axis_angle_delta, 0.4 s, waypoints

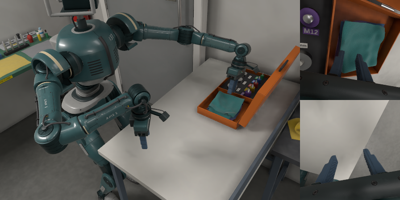R 448 -158 165, 1 0 -100, 51 -86 0, 60. L 563 391 80, -3 -34 -94, -6 -94 34, 26. Base. Camera 912 -644 879, -51 59 -62, 80 60 -9

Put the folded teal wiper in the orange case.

right position: 0.0 0.0 0.0
left position: 0.0 -2.1 2.8; rotation: 1.00 -0.06 0.00 7.3
base: 0.0 0.0 0.0
